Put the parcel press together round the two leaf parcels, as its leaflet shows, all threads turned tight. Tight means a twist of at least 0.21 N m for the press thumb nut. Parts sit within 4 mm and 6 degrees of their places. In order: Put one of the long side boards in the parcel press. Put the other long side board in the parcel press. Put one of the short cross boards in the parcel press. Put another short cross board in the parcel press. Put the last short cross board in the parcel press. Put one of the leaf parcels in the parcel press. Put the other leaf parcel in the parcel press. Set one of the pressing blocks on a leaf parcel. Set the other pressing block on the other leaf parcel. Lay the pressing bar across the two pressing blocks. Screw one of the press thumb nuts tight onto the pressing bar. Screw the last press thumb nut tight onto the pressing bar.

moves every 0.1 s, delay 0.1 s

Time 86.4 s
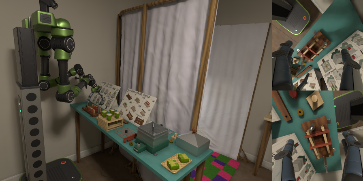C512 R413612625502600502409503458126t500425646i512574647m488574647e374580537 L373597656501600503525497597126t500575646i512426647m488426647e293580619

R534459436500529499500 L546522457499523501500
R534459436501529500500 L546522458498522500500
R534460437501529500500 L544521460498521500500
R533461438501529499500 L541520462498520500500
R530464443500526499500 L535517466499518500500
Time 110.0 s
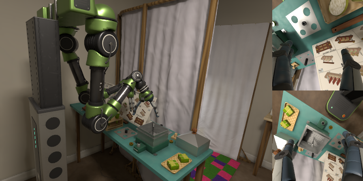C512 R529586477504600503403504525126t500425646i512574647m488574647e461580427 L505603558510599504483498599126t500575646i512426647m488426647e422576522

B500430499
B500431499
B500432500
B500433500
B500434500
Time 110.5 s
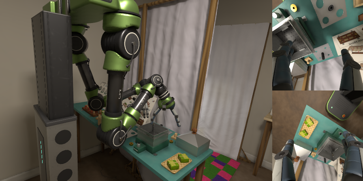C512 R554586448504600503403504525126t500425646i512574647m488574647e486580398 L530603529510599504484498599126t500575646i512426647m488426647e447576494

B500436500
B500438500
B500440500
B500442500
B500445500
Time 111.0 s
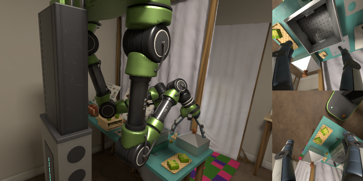C512 R576586422504600503403504525126t500425646i512574647m488574647e509580373 L552603504510599504484498599126t500575646i512426647m488426647e469576468

B500447500
B500450500
B500454500
B500457500
B500460500
